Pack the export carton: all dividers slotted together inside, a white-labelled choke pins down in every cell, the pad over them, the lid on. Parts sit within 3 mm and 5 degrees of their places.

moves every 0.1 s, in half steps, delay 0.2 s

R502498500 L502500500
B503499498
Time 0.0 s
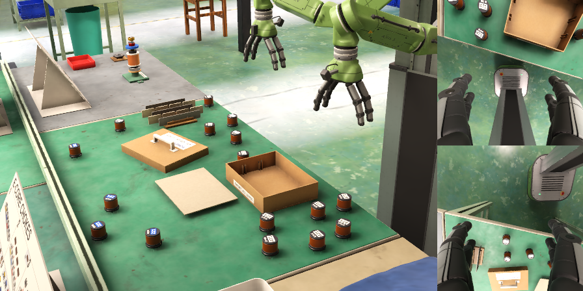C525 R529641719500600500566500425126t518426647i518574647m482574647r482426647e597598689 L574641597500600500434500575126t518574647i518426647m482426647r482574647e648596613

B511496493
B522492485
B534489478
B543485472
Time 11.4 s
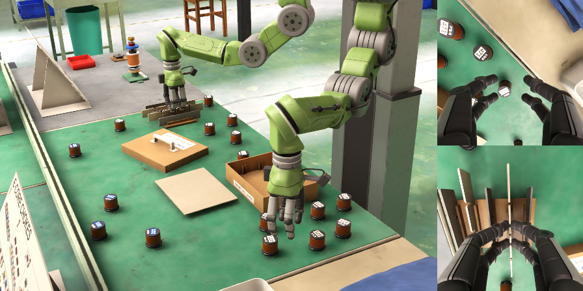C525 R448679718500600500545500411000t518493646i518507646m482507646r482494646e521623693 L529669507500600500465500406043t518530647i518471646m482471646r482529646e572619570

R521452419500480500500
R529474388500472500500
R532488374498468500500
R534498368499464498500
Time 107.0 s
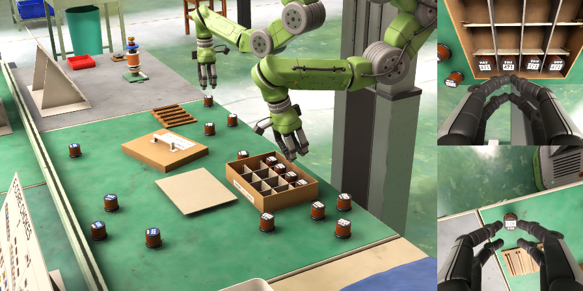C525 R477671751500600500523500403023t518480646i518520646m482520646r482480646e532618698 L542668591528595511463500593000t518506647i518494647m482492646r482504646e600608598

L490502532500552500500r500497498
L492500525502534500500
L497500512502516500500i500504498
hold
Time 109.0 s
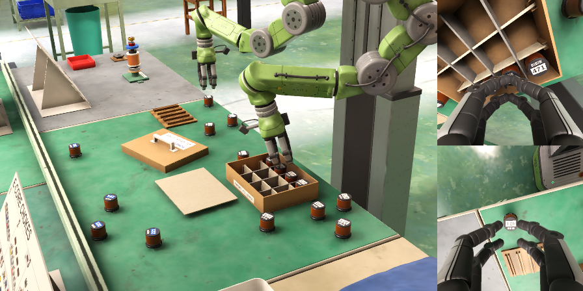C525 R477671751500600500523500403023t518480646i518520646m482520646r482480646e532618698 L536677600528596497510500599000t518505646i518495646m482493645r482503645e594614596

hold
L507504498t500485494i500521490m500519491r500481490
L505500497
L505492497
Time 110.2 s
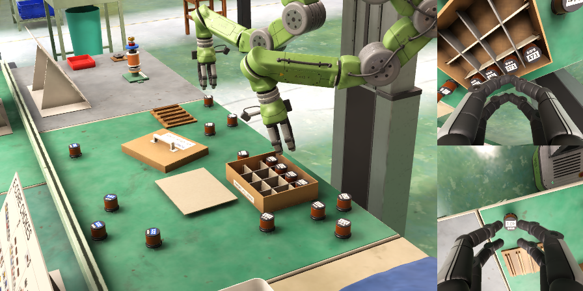C525 R477671751500600500523500403023t518480646i518520646m482520646r482480646e532618698 L537668600529596497510500599000t518504647i518494647m482493646r482503646e596608596

L502500499t500497498i500506498m500503499r500497499
Li500505498m500503499
R500510498t500494500i500506500m500506500r500494500 L492500482500490502500t500500498i500502498m500500499r500500499
R500530498500502502500 L476502448501474504500t500510500i500491500m500491500r500510500
R500544498m500505500 L459502417500452508500t500522500i500479500m500481500r500522500
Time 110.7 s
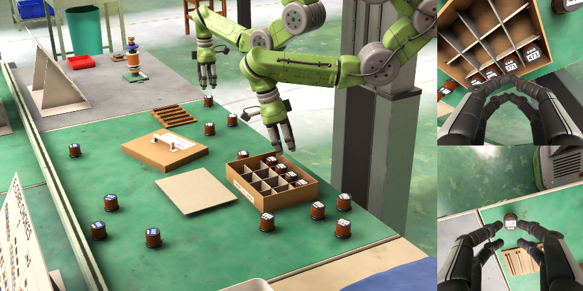C525 R477671751500600500523500403023t518480646i518520646m482520646r482480646e532618698 L537668600529596497510500599000t518506647i518494647m482492646r482504646e596608596

R500548498i500502500 L448502398499434512500t500523501i500476501m500479501r500525501
R500540498e502508499 L443502392497424514500t500516500i500482500e455518490
R502528499502500500500 L446502395493422513500
R502516499 L451502401490420514500r500503500
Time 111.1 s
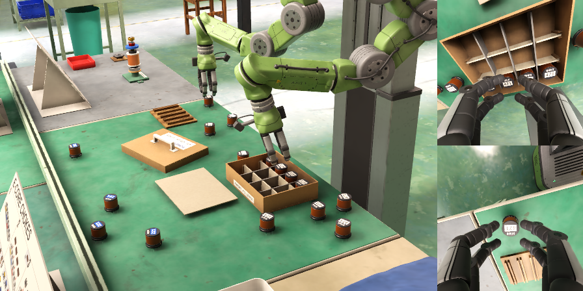C525 R476679751500600499522499402035t518475646i518525646m482525647r482475647e532621698 L529668586524597505479500598030t518524647i518478647m482478646r482521647e590611596

L453502403488418513500i500499500m500499500
L459502403489418512500
L468500399487420509500t500499500i500501500m500501500r500499500
L486500393486420507500
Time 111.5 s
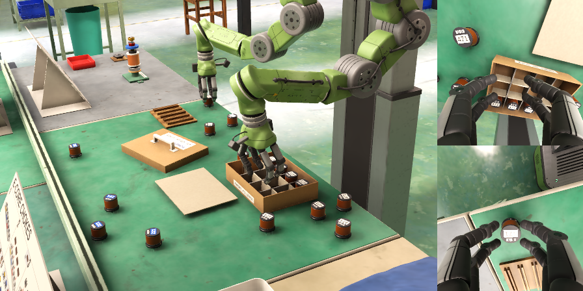C525 R476683751500600500522500402035t518475646i518525646m482526647r482475647e532621697 L518669565511599511430500571045t518531647i518469647m482470647r482530647e581615592

L507498384484420506500
L523498388484428504500
L524498405489446501500
L516500436492466500500
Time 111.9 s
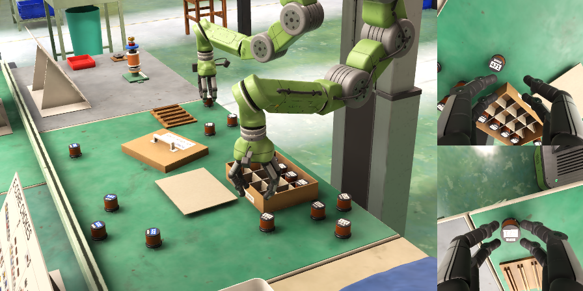C525 R476683751500600500522500402035t518475646i518525646m482526647r482475647e532621697 L515669543502600505402500522044t518530647i518470647m482471647r482530647e575619585

L508500469
L502498492
R502500500
hold
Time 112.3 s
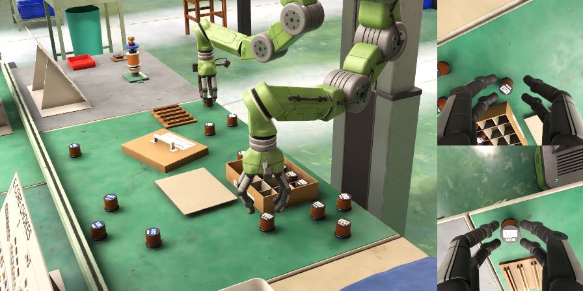C525 R476683750500600500522500402035t518475646i518525646m482526647r482475647e532621697 L518669529500600500400500495044t518530647i518470647m482471647r482529647e573620581

hold
hold
R504498499
hold
hold
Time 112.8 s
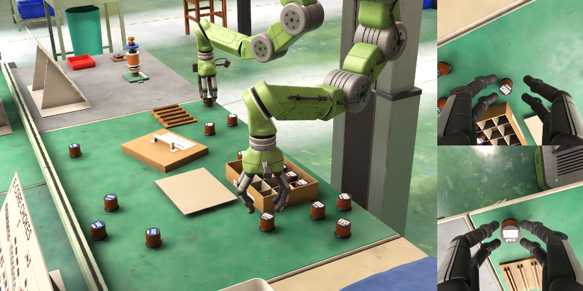C525 R476683751500600500522500402035t518475646i518525646m482526647r482475647e532621697 L518669529500600500400500495044t518530647i518470647m482471647r482529647e573620581

hold
Rt500505500i500495500m500494500r500505500
Rt500510500i500489500m500489500r500511500
Rt500511500i500488500m500488500r500512500
Rt500505500i500495500m500495500r500505500
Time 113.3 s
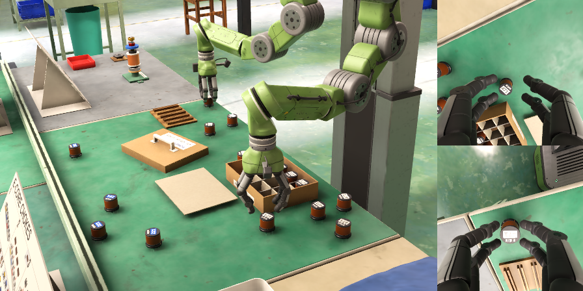C525 R477683750500600500522500402030t518477646i518523647m482523647r482476647e533621697 L518669529500600500400500495044t518530647i518470647m482471647r482529647e573620581

Rt500504499i500493498m500493498r500507498
Rt500508496i500487494m500487494r500513494
Rt500513494i500481491m500480491r500519491
Rm500482492
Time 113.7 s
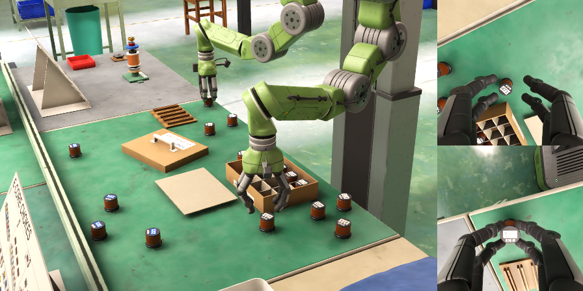C525 R477683750500600500522500402015t518484646i518516646m482516647r482484646e533621697 L518669529500600500400500495044t518530647i518470647m482471647r482529647e573620581

R502490500i500484493r500517493
R502474500t500511496
R502454500
R502432499
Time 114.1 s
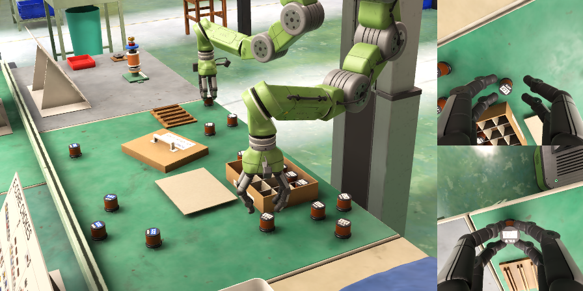C525 R477682750500600500522500402012t518486645i518514645m482513645r482486645e533621697 L518669529500600500400500495044t518530647i518470647m482471647r482529647e573620581

R489428481
R464438447500498500500
R443460415
R429482397498496500500
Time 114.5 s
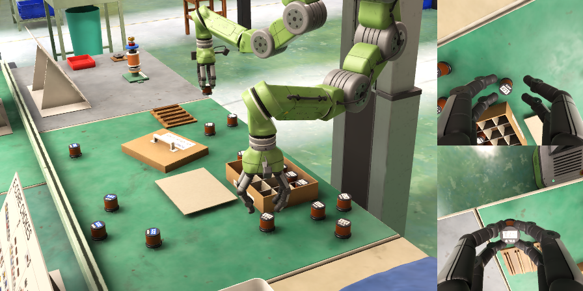C525 R475669748499600501522501402011t519486645i518514645m482513645r482486645e532618697 L518669529500600500400500495044t518530647i518470647m482471647r482529647e573620581

R425496392498496500500
R423498389498496500500
R425498390500496500500
R426498388500496502500
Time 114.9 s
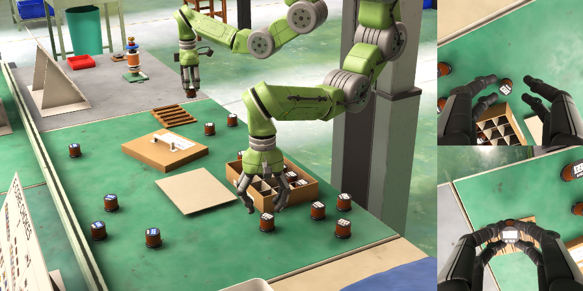C525 R460666727500600501525501403011t519486645i518514645m482513645r482486645e529617694 L518669529500600500400500495044t518530647i518470647m482471647r482529647e573620581

R445498385498494501500
R477498374498494501500
R505498369498494501500
R520498367
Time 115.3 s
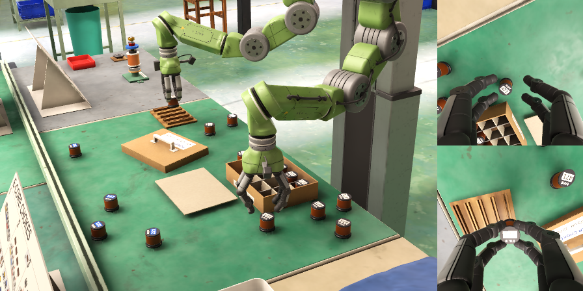C525 R447666703501600501528501404011t519486645i518514645m482513645r482486645e522617690 L518669529500600500400500495044t518530647i518470647m482471647r482529647e573620581

R524498368498496501500
R526500366498494501500
R526500368498494499500
R524500368498494499500
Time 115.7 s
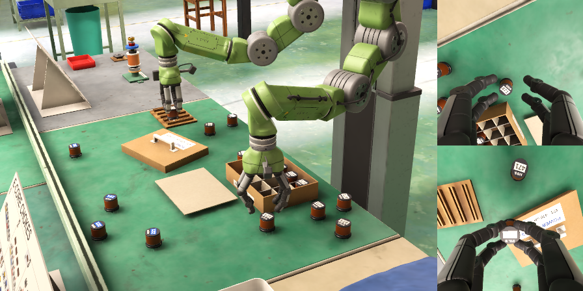C525 R451666676500600501531501405011t519486645i518514645m482513645r482486645e525619683 L518669529500600500400500495044t518530647i518470647m482471647r482529647e573620581

R531498372498494500500
R550500379498494500500
R571498392498496500500
R594498407498496500500
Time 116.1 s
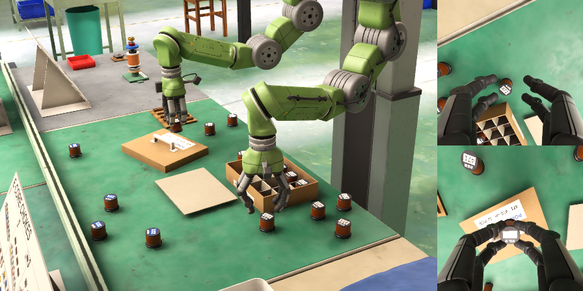C525 R457666649500600501535501406011t519486645i518514645m482513645r482486645e526620677 L518669529501600500400500495044t518530647i518470647m482471647r482529647e573620581

R606498416498494500500
R611500421498494500500
R609500421498496500500
R609500421498496500500e525500498
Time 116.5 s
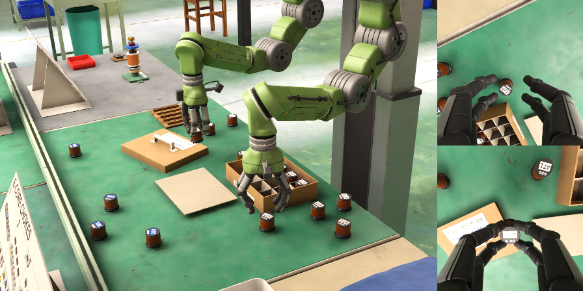C525 R476666630499600501539501408011t519486645i518514645m482513645r482486645e533622675 L518669529500600500400500495044t518530647i518470647m482471647r482529647e573620581

R608500418499496498500
R608500418499496498500
R607500420499496498500
R607500420498496500500
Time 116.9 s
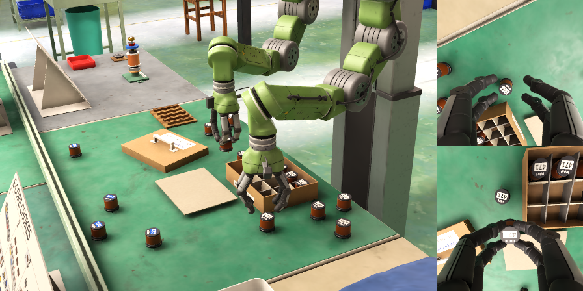C525 R498666613499600501541501409011t519486645i518514645m482513645r482486645e539623675 L518669529500600500400500495044t518530647i518470647m482471647r482529647e573619581

R597506430498496500500
R576510445
R548512465
R522506485
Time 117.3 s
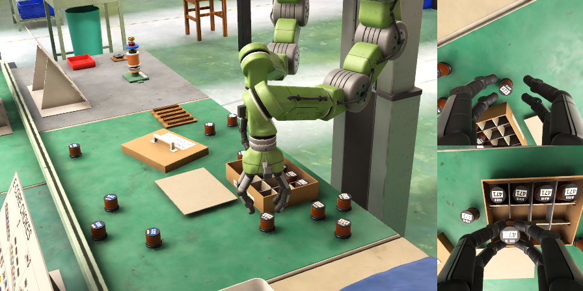C525 R518667598499600501544501410011t519486645i518514645m482513645r482486645e541624669 L518669529500600500400500495044t518530647i518470647m482471647r482529647e573619581

hold
Rt499511495i501484494m501484493r501517493
hold
hold
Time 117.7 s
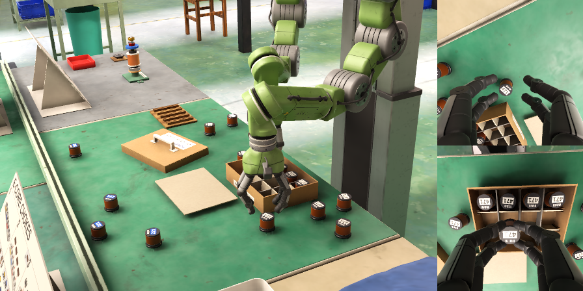C525 R523668594499600501544501410011t519486645i518514645m482513645r482486645e541625666 L518669528500600500400500495044t518530647i518470647m482471647r482529647e573619581

hold
R499500504i501484493m501484493r501516493
Ri501484493m501484493r501516493
Ri501484493m501484493r501516493
Ri501484493m501484493r501516493
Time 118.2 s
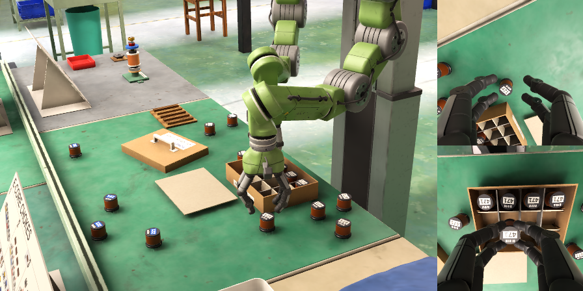C525 R522668594499600500544501410011t518486645i518514646m482514645r482486645e541625667 L518669528500600500400500495044t518530647i518470647m482471647r482529647e573619581

Ri501484493m501484493r501516493
R501502502i501484493m501484493r501516493
R500522502500498500500i501484493m501484493r501516493
R500544502i501484493m501484493r501516493
R501554504i501484493m501484493r501516493
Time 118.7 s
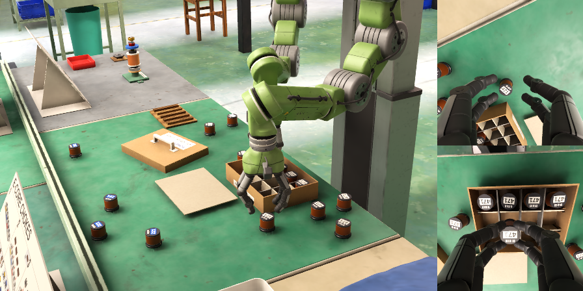C525 R522669595500600500544501410011t518486645i518514646m482514645r482486645e541625667 L518669528500600500400500495044t518530647i518470647m482471647r482529647e573619581

R501550502498500500500i501484493m501484493r501516493
R501536502i501484493m501484493r501516493
R501522502i501484493m501484493r501516493
R500510502i501484493m501484493r501516493
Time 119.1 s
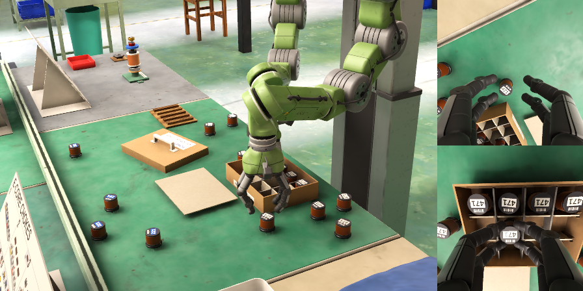C525 R522680595500600501544501410011t518486645i518514646m482514645r482486645e541629668 L518669528500600500400500495044t518530647i518470647m482471647r482529647e573619581

Ri501484493m501484493r501516493
R501498502i501484493m501484493r501516493
Ri501484493m501484493r501516493
Ri501484493m501484493r501516493
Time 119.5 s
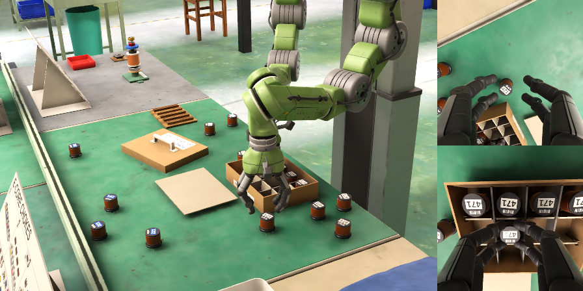C525 R522682595500600500544500410011t518486645i518514646m482514645r482486645e542630669 L518669529500600500400500495044t518530647i518470647m482471647r482529647e573619581

Ri501484493m501484493r501516493
Rt500506498i501492497m501492497r501508497
Rt501500500i500499500m500499500r500501500
Rt500499500i500501500m500501500r500499500
Rt500498500i500501500m500501500r500499500
Rt499498500i500502500m500502500r500498500
hold
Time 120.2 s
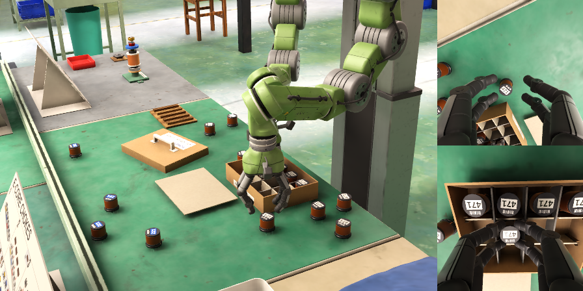C525 R522682595500600500544500410014t519485646i518515646m482515646r482485646e542630669 L518669528500600500400500495044t518530647i518470647m482471647r482529647e573619581

Rr500499499
Rt500499499i500501499m500501499
R500486502
R500464502
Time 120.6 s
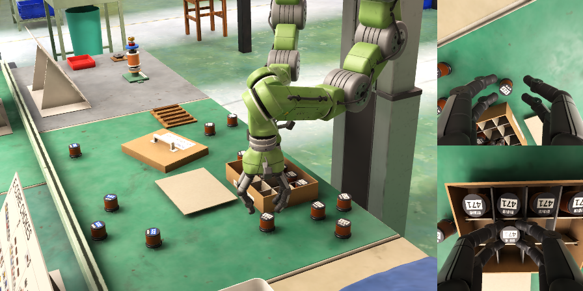C525 R522682595500600500544500410018t518483646i518517646m482517646r482483646e542630669 L518669528500600500400500495044t518530647i518470647m482471647r482529647e573619581

R497446520501492496500t500501500 L503502519485500500500
R490440555504476493500t500500501i500501501m500501501r500499501 L507506551461500498500
R482452593506462491500t500499501i500502501m500502501r500498501 L512506575443500498500
R477474622509452490500t500498501r500498501 L512504580438500499500
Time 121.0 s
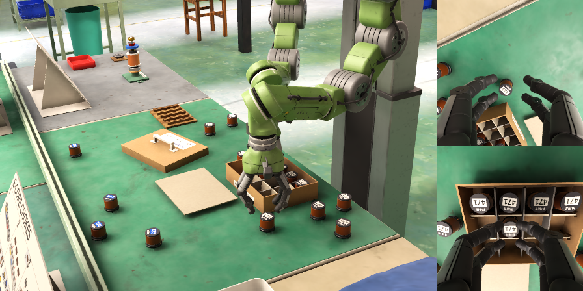C525 R522676596501600500546500411019t518482645i518518645m482517645r482483645e541628669 L518669529500600496400500495044t518530647i518470647m482471647r482529647e574620583

R476496634513446489500t500498501 L509502560453500498500
R473504636516442488500r500499501 L505502528475500500500
R472504633518438488500
R472504633519434490500
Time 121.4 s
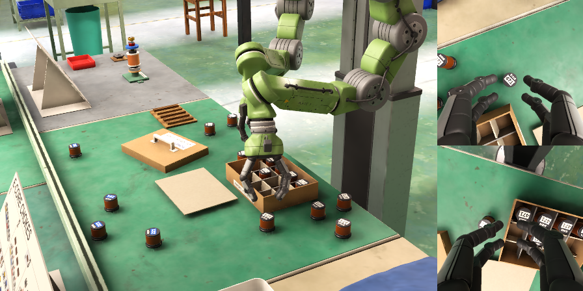C525 R518669618507600506571500430022t518481646i518519646m482519646r482481646e545623682 L520670543502591459400500495044t518530647i518470647m482471647r482529647e589625596

R473504636522432493500e543446550 Le498502500
R475502636522434495500
R477502639521436497500e554474545
R477504639521436499500e565500544 L501500502e500504500
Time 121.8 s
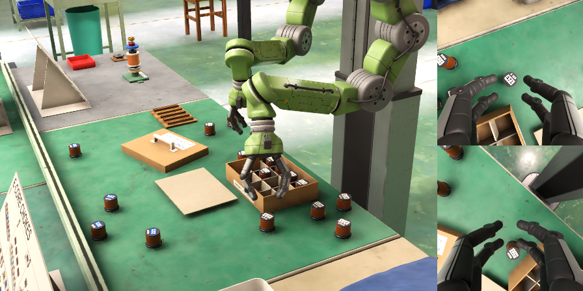C525 R511670645508597521595500468023t518480647i518519646m482519646r482480647e553614694 L520671543502590456400500495044t518530647i518470647m482471647r482529647e590626596

R477504639520440501500e575512538 Le498494499
R475502636520446503500
R478502625517456504500m500501501
R484502603513466505500
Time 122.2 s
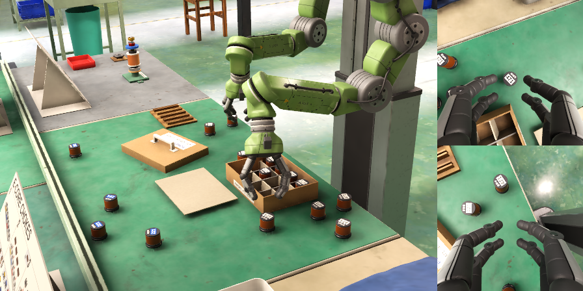C525 R506670673497594534599500511023t518480647i518519646m482519646r482480647e566612702 L520671543502590456400500495044t518530647i518470647m482471647r482529647e590626596

R490500570509478504500
R496500532
hold
hold
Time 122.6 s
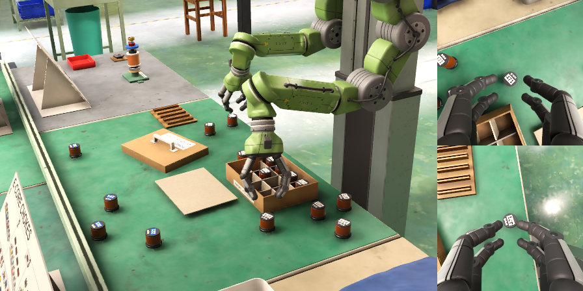C525 R502670694485591539594500535023t518480647i518519646m482520647r482480647e582613700 L520671543502590456400500495044t518530647i518470647m482471647r482529647e590625596

hold
hold
L500522502
L500546502
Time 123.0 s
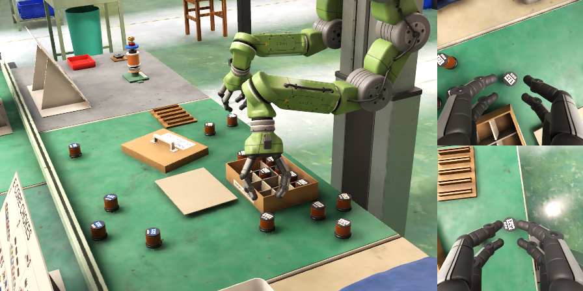C525 R501670695484590540593500536023t518480647i518519646m482520647r482480647e582613700 L520671543502590456400500495044t518530647i518470647m482471647r482529647e590625596

L500558502
L500554500
L500542500
L502528500
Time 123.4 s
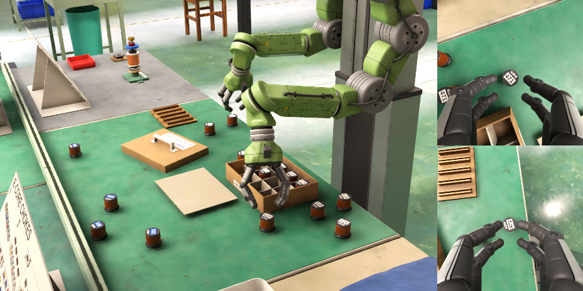C525 R502670695484590540593500536023t518480647i518519646m482520647r482480647e582613700 L520678543502590456400500495044t518530647i518470647m482471647r482529647e591627596

L500514500
L500504500
hold
hold
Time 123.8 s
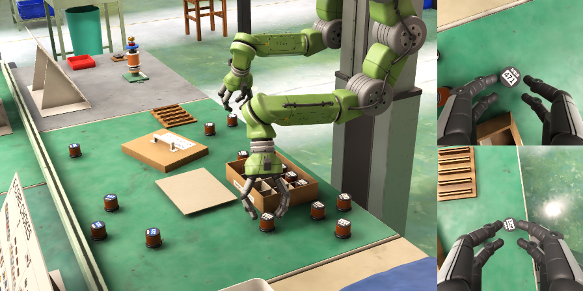C525 R501670695484590540593500536023t518480647i518519646m482520647r482480647e582613700 L520685543502590456400500495044t518530647i518470647m482471647r482529647e591629597

Lt500494500i500506500m500506500r500494500
Lt500489500i500512500m500511500r500488500
Lt500488500i500513500m500512500r500487500
Lt500499499i500503499m500502499r500497499
Lt500497498i500507497m500504498r500496498
